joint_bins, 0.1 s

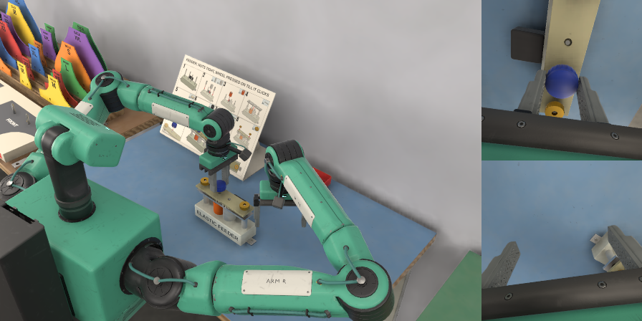R joints 130 69 -106 127 -67 99 24, 414 -323 1037, 1 0 -100, -55 84 -1, 110. L joints 109 9 -92 97 109 -89 -12, 486 -76 1002, 0 0 -100, -99 17 0, 39. Torso joints 525. Base. Camera -426 -755 1924, 67 44 -59, 55 -83 0

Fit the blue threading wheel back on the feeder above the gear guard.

128 128 128 128 128 128 128 254 127 128 128 128 128 128 128 67 128 128 128 128
